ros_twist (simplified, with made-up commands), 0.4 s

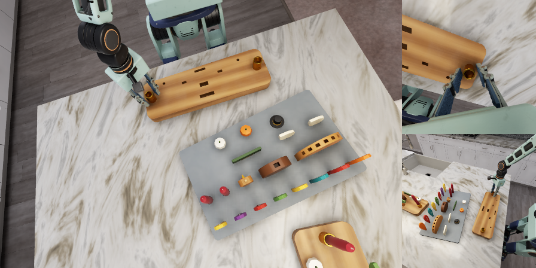R 408 -153 65, 0 0 -100, 63 -78 0, 43. Camera 811 76 700, -33 -11 -94, 16 97 -17

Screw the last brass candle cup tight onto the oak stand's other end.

twist: {linear: {x: 0.000, y: 0.000, z: 0.000}, angular: {x: 0.01, y: -0.02, z: 2.01}}
gripper: {position: 0.043}
